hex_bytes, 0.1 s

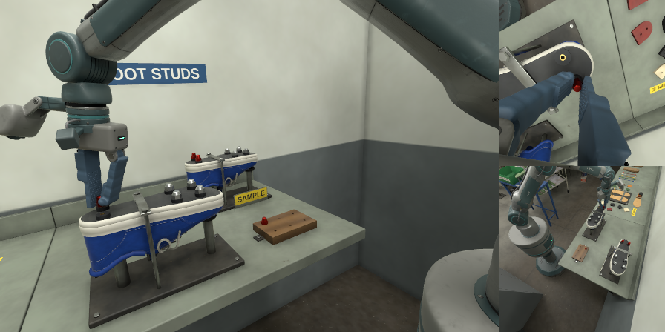R -302 162 454, -13 99 2, -97 -14 18, 14. Camera 353, -2 25 97, 100 7 0

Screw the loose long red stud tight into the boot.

7EF7FE80080179AAD0E52
